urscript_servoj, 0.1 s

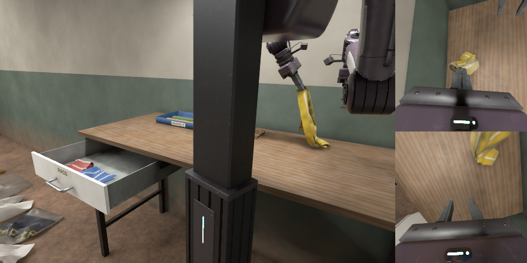R joints 0 5 -24 117 10 -115 -74, 397 -110 1068, 0 0 -100, 100 -3 0, 37. L joints 86 57 -107 119 -38 -16 59, 472 95 1106, 36 -44 -83, -93 -19 -31, 2. Torso joints 944. Base. Camera -515 -378 1202, 62 73 -28, 76 -65 0
servoj([-0.0058, 0.0838, -0.4118, 2.0445, 0.1760, -2.0124, -1.2838]) # right
rq_move(169) # right
servoj([1.4977, 0.9928, -1.8669, 2.0816, -0.6585, -0.2756, 1.0235]) # left
rq_move(251) # left
set_torso([0.944])
set_base([0.000, 0.000, 0.0000])

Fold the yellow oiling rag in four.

servoj([1.5798, 0.9809, -1.8662, 2.1929, -0.7969, -0.3433, 1.1400]) # left
rq_move(255) # left
